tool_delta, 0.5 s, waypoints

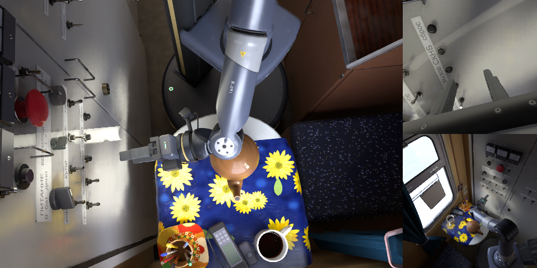R -180 805 125, -96 27 -13, 26 96 4, 50. Camera 1079, -3 98 22, 100 3 0

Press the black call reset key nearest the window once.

R506485542500500500500
